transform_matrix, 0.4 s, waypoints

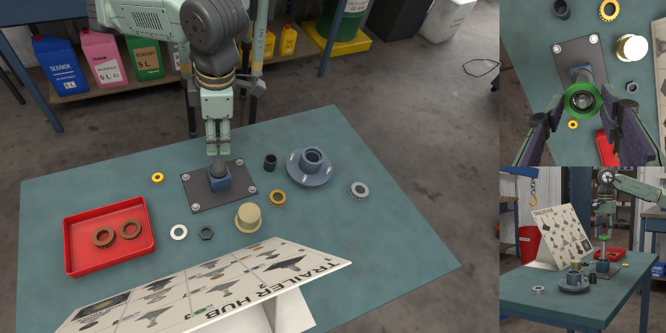R 704 -64 182, 0 0 -100, 100 -2 0, 44. Base. Camera 1107 -88 642, -57 14 -81, 15 99 7
matrix: 0.022 1.000 -0.002 0.704 1.000 -0.022 0.002 -0.064 0.002 -0.002 -1.000 0.182; gripper: 0.044
base: 0.000 0.000 0.000

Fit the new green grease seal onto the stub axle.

matrix: 0.021 1.000 -0.001 0.704 1.000 -0.021 0.003 -0.063 0.003 -0.001 -1.000 0.173; gripper: 0.034
base: -0.001 0.000 0.000
